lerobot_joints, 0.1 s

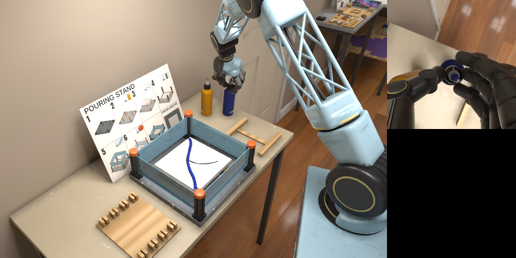R joints 24 41 -29 98 3 30 133, 538 -602 160, -3 -39 -92, -100 0 3, 23, tips 0 -22 175, 30 14 176, 0 25 179, -30 15 176. Torso joints 551. Base. Camera 251 622 897, 27 -73 -62, -94 -35 0
{"j1.pos": 24.4, "j2.pos": 40.9, "j3.pos": -29.4, "j4.pos": 97.8, "j5.pos": 2.6, "j6.pos": 29.6, "j7.pos": 132.8, "grip.pos": 15, "thumb_x.pos": 0.0, "thumb_y.pos": -21.7, "thumb_z.pos": 174.9, "index_x.pos": 30.3, "index_y.pos": 14.4, "index_z.pos": 176.2, "middle_x.pos": 0.0, "middle_y.pos": 25.0, "middle_z.pos": 178.7, "ring_x.pos": -30.3, "ring_y.pos": 14.9, "ring_z.pos": 176.1, "t1.pos": 551.4, "forward.pos": 0.0, "left.pos": 0.0, "turn_left.pos": 0.0}

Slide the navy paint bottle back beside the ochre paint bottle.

{"j1.pos": 24.3, "j2.pos": 40.5, "j3.pos": -29.6, "j4.pos": 97.5, "j5.pos": 2.6, "j6.pos": 30.3, "j7.pos": 132.7, "grip.pos": 6, "thumb_x.pos": 0.0, "thumb_y.pos": -17.7, "thumb_z.pos": 173.9, "index_x.pos": 30.3, "index_y.pos": 16.4, "index_z.pos": 177.2, "middle_x.pos": 0.0, "middle_y.pos": 16.0, "middle_z.pos": 176.7, "ring_x.pos": -30.3, "ring_y.pos": 16.9, "ring_z.pos": 177.1, "t1.pos": 551.5, "forward.pos": 0.2, "left.pos": 0.0, "turn_left.pos": 0.0}
